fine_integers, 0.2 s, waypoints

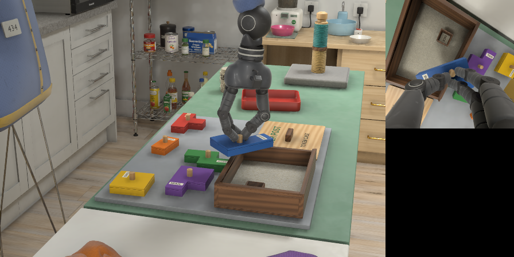R 766 -138 140, -8 -6 -99, -96 -28 9, 0, tips 0 -8 176, 15 20 178, -15 6 176. Camera 889 -1516 643, -16 93 -34, 98 17 0
76617,-13800,14025,24359,-18254,-372,0,0,-846,17551,1517,1972,17813,-1517,611,17648

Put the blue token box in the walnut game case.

77852,-20001,14067,20704,-22285,-596,0,0,-311,17323,1517,1319,17626,-1517,497,17611
